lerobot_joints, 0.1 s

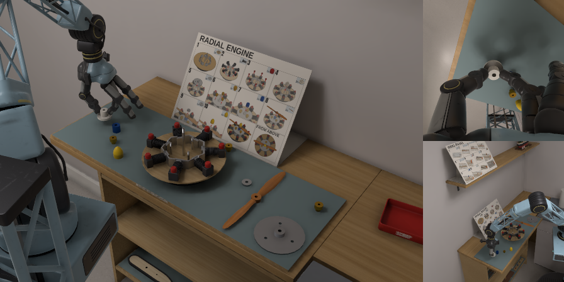R joints -45 42 -36 104 29 44 81, 685 195 970, 1 -6 -100, 6 -100 6, 21, tips 0 -22 176, 30 114 166, 0 22 178, -30 111 167. Torso joints 560. Base. Camera -526 -553 1844, 77 24 -59, 31 -95 1
{"j1.pos": -45.1, "j2.pos": 42.1, "j3.pos": -35.8, "j4.pos": 104.0, "j5.pos": 29.0, "j6.pos": 44.2, "j7.pos": 81.5, "grip.pos": 14, "thumb_x.pos": 0.0, "thumb_y.pos": -22.1, "thumb_z.pos": 176.1, "index_x.pos": 30.3, "index_y.pos": 113.9, "index_z.pos": 165.6, "middle_x.pos": 0.0, "middle_y.pos": 21.8, "middle_z.pos": 178.3, "ring_x.pos": -30.3, "ring_y.pos": 111.1, "ring_z.pos": 167.2, "t1.pos": 560.3, "forward.pos": 0.0, "left.pos": 0.0, "turn_left.pos": 0.0}

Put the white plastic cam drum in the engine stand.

{"j1.pos": -45.6, "j2.pos": 41.2, "j3.pos": -36.5, "j4.pos": 103.7, "j5.pos": 28.2, "j6.pos": 45.6, "j7.pos": 82.0, "grip.pos": 4, "thumb_x.pos": 0.0, "thumb_y.pos": -18.4, "thumb_z.pos": 175.1, "index_x.pos": 30.3, "index_y.pos": 110.7, "index_z.pos": 167.8, "middle_x.pos": 0.0, "middle_y.pos": 17.4, "middle_z.pos": 177.1, "ring_x.pos": -30.3, "ring_y.pos": 111.0, "ring_z.pos": 167.2, "t1.pos": 560.2, "forward.pos": -0.2, "left.pos": 0.0, "turn_left.pos": 0.0}
